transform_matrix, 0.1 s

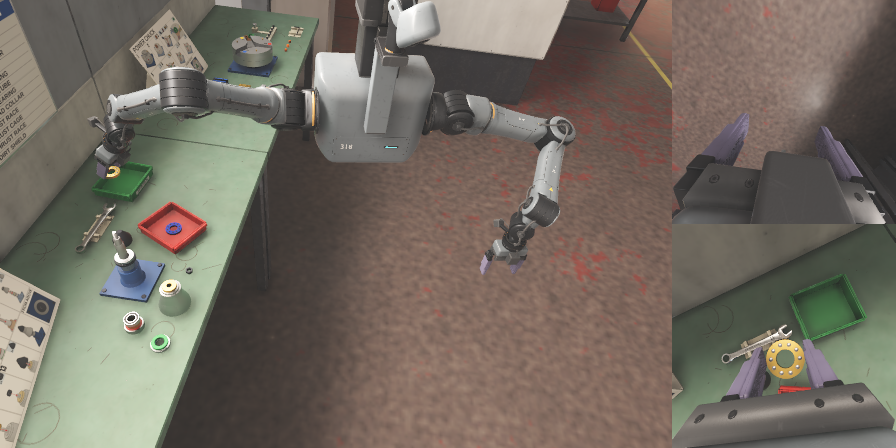R 18 -792 1109, -22 -43 -88, -89 46 0, 51. L 298 444 917, 0 0 -100, 0 -100 0, 94. Base. Camera 1147 -259 2043, -68 12 -72, 9 99 8
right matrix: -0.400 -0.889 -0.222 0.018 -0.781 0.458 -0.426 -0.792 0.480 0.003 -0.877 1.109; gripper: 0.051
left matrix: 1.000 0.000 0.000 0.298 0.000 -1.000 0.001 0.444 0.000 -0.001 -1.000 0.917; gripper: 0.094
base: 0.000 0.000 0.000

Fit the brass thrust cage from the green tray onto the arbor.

right matrix: -0.338 -0.922 -0.188 0.061 -0.810 0.386 -0.442 -0.780 0.480 0.003 -0.877 1.133; gripper: 0.041
left matrix: 1.000 0.000 0.000 0.298 0.000 -1.000 0.000 0.444 0.000 0.000 -1.000 0.917
